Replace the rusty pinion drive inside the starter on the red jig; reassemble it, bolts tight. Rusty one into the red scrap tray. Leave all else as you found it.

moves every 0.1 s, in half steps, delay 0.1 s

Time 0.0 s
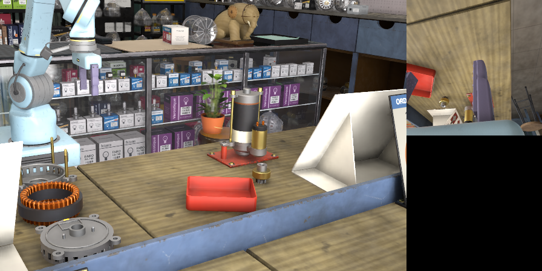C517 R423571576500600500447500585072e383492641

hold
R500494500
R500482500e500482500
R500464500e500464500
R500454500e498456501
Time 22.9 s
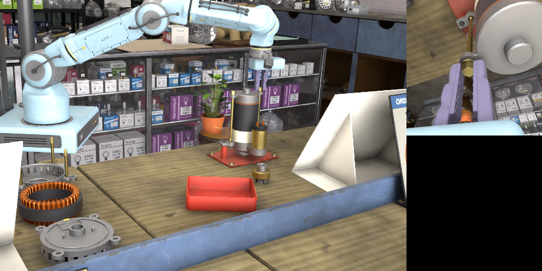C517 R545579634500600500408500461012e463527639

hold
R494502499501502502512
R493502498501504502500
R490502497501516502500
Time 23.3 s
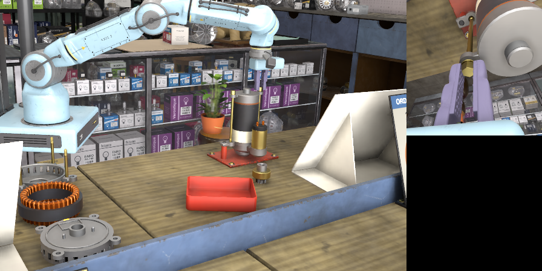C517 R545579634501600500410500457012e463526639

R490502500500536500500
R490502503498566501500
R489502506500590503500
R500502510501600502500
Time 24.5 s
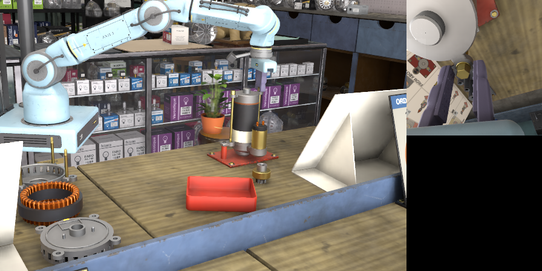C517 R545579637500600500482500598024e464528647

R510500497500610500500
R511502494500612500500
R508500494500610500500
R505500491500610500500
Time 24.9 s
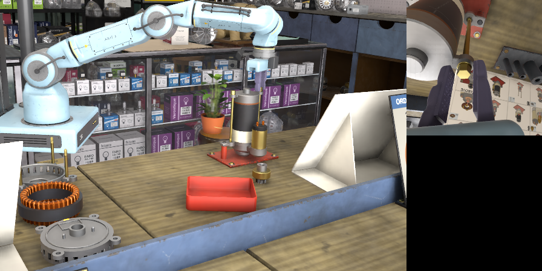C517 R548579637500600500561500580024e467533648

R503500490500606500500
R503502490500608500500
R501500492499604498500
R497500490499604498500
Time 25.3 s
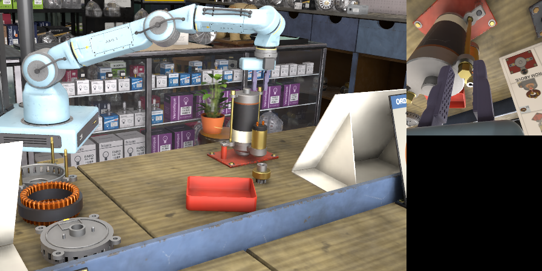C517 R549579635500600500600500510024e469538647

R495498491500604500500
R495500491500600500500
R495502491500598500500
R492498493499602498500
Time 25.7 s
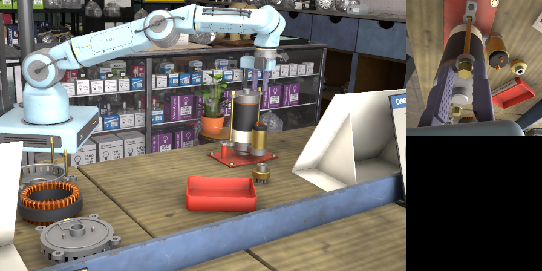C517 R548579633500600500578500437024e469537648

R491500495499602498500
R492500499500596497500
R494500505502574499500
R498500507500548500500
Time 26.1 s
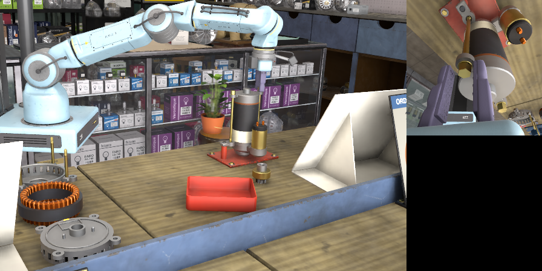C517 R546579632500600500514500401024e467533651

R499498506500524500500
hold
R498500501
hold
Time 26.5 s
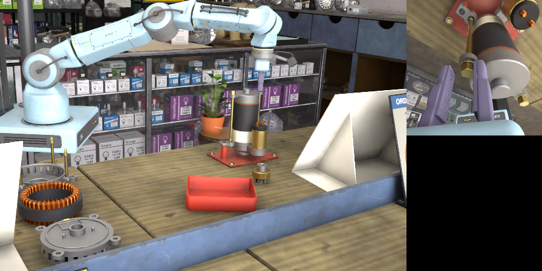C517 R546579633500600500491500400024e467533653

hold
R500500500500508500500
R499500498500516500500
R500500500500520500500
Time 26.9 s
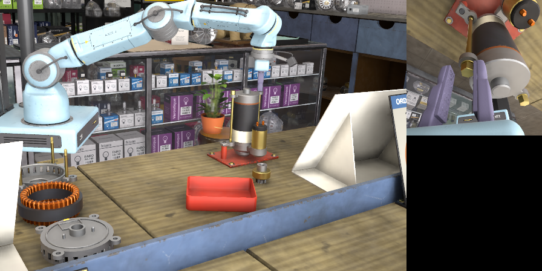C517 R546579633500600500490500400024e467532653

R498500501500520500500
R500500503500512500500
hold
R500500500
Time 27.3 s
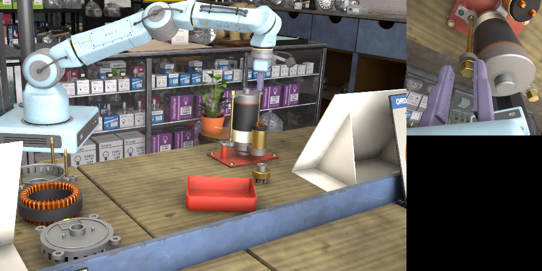C517 R545579633500600500476500403024e467532654

hold
R500500500500500500476
hold
R501500502
hold
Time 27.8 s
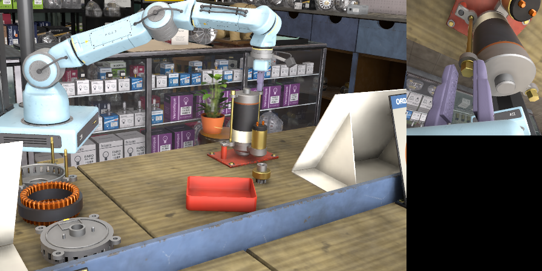C517 R545579633500600500476500403014e467532654

hold
hold
R500500500500498500500
R503500500500484500500
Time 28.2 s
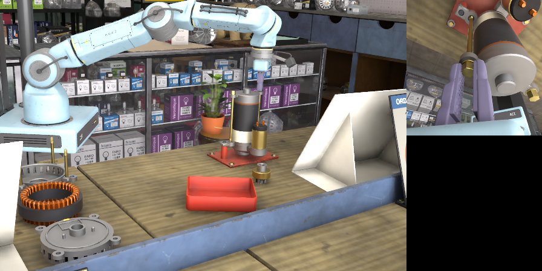C517 R545579633500600500476500403012e467532654

R503500500500466500500
R503500500500438500500
R506500501500412500500
R507500502500398500500
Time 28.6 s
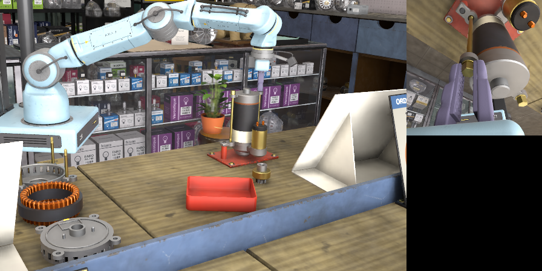C517 R546579633500600500502500400012e467532653

R505500504500394500500
R505500506501392502500
R505500506501394502500
R503500508501394502500
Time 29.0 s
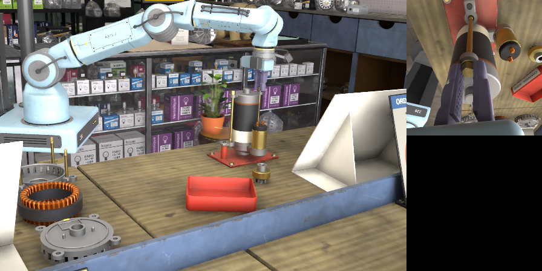C517 R547579633500600500572500430012e467534650

R502500509500394500500
R499500508501394502500
R499500508501394502500
R496500508501394502500
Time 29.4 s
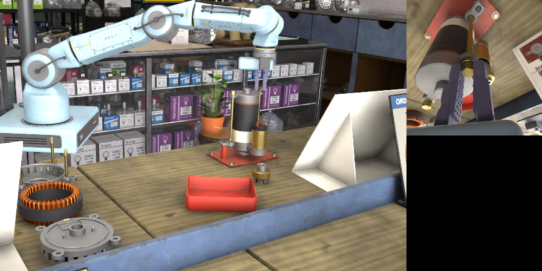C517 R548579634500600500600500503012e467534648

R496500508501394502500
R495500506501394502500
R494500505501392502500
R494500505501394502500
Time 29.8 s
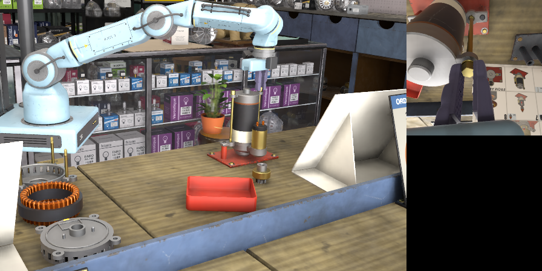C517 R547579635500600500568500574012e466532647

R492500503501394502500
R492500503501396502500
R493500501500394500500
R492500499500392500500
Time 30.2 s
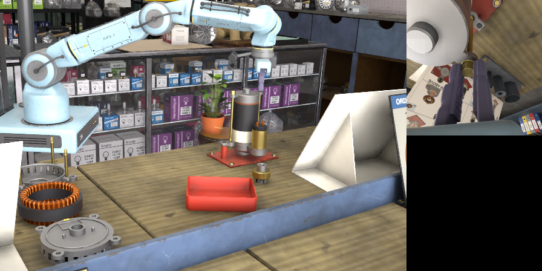C517 R546579636500600500505500600012e465529645

R493500498500394503500
R493500498500396503500
R495500496500394500500
R496498495500398500500
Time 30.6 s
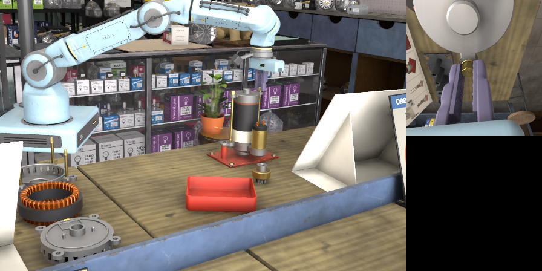C517 R545579636500600500425500566012e464527643

R496498495501400502500
R499496496501402502500
R499494496500422500500
R500494497502450499500
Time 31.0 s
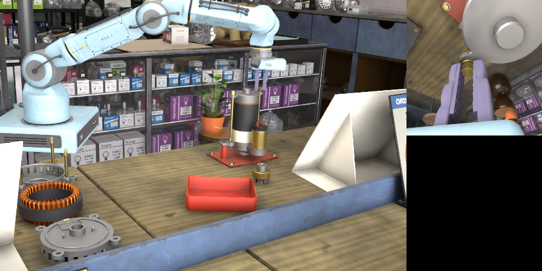C517 R544579635500600500400500496012e463527640

R500494500502474499500
R500494500500492500500
hold
hold
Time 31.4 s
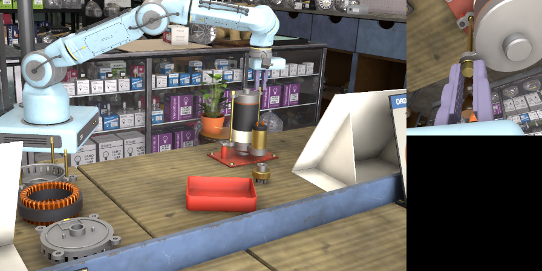C517 R544579634500600500404500472012e463527639

R497494500500500500512
R493492498500502500500
R492494499500516500500
R494502502500534500500
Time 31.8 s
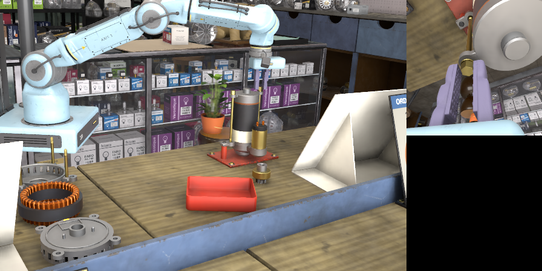C517 R544578634500600500404500473021e463526639

R498504507500564500500
R499500508500590500500
R503502510500600500500
R505502509500604500500
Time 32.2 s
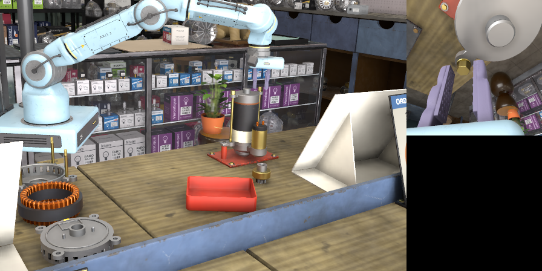C517 R543578635500600500402500517024e462524641

R506502508499604498500
R508500507499606498500
R508500507500606500500
R508500504500608500500
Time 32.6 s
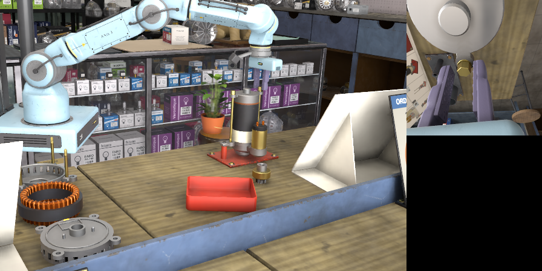C517 R544578637501600500443500582024e463525645

R510500500500608500500
R510502500500608500500
R510504497500612500500
R510500497500610500500
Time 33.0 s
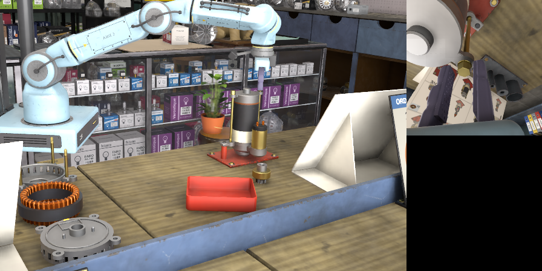C517 R546578637500600500521500598024e465530647

R508500494500608500500
R507502492500608500500
R504502489500606500500
R503502490500606500500
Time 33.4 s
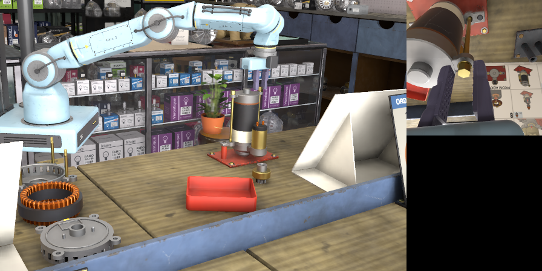C517 R548578636500600500586500551024e468535648

R500500490500606500500
R498500491500604500500
R497502490500602500500
R495502491500602500500
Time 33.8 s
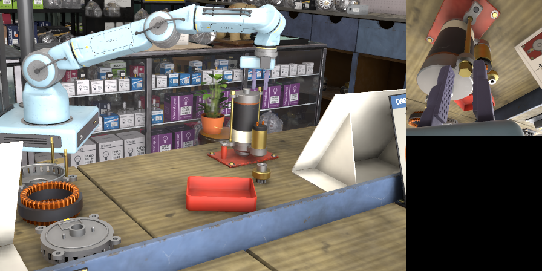C517 R548578634500600500597500476024e469538647

R494500492499602498500
R492500493499602498500
R492498493499602498500
R492498496500602500500
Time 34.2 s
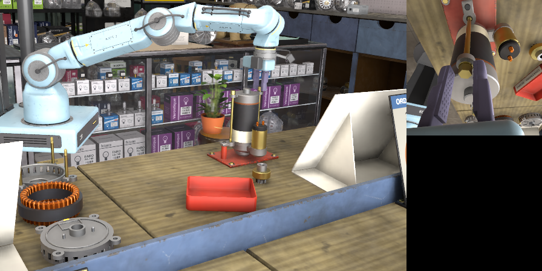C517 R547579632500600500553500415024e468535649

R492500499500600500500
R492502503499578498500
R496500508499548498500
R499498508500526500500
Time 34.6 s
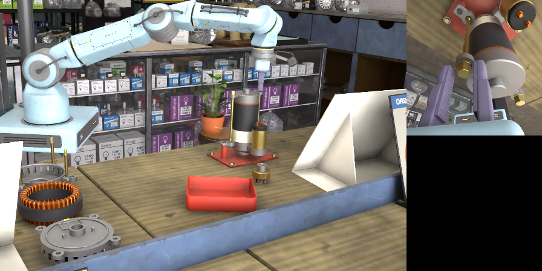C517 R546579632499600500492500400024e467533653

R501500502
hold
hold
R500500500502500499476
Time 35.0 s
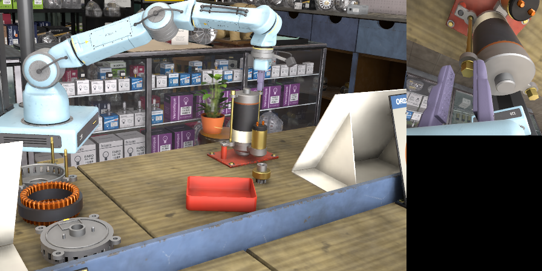C517 R546579633500600500475500403024e467533653

hold
hold
R501500502
hold
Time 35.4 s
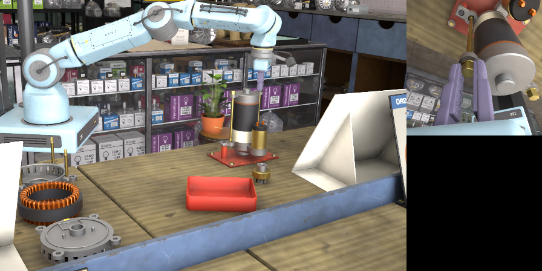C517 R546579633500600501475501403013e467532653

hold
R500500500500492500500
R502500499500476500500
R503500500500452500500
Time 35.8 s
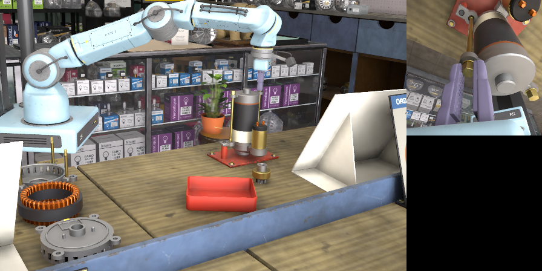C517 R546579633500600500476500403012e467532653

R504500502500424500500
R506500501500404500500
R505500504500396500500
R505500504500394500500
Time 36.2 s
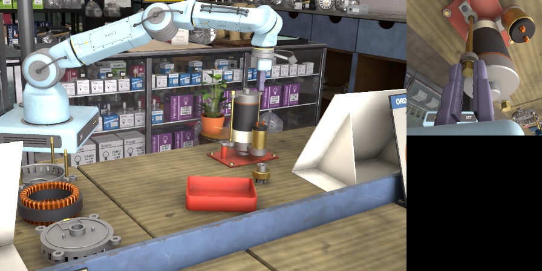C517 R546579633500600500520500402012e467533651

R504500505500396500500
R502500506500398500500
R502500506500396503500
R501500507500394503500
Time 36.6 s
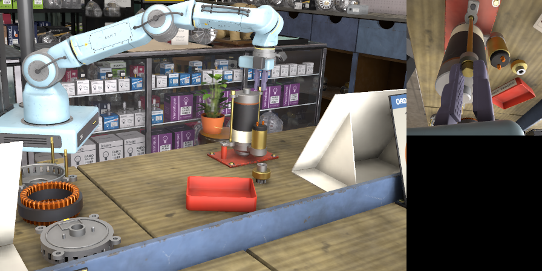C517 R547579634501600500589500454012e467533649

R501500507500394500500
R499500508500398500500
R498500507501396502500
R495500506501394502500
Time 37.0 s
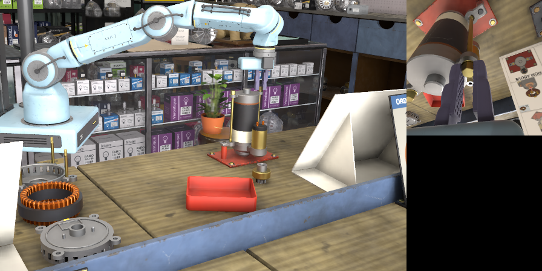C517 R547579635500600500595500530012e467533648

R495500506501396502500
R494500505501396502500
R494500505501396502500
R492500503501396502500
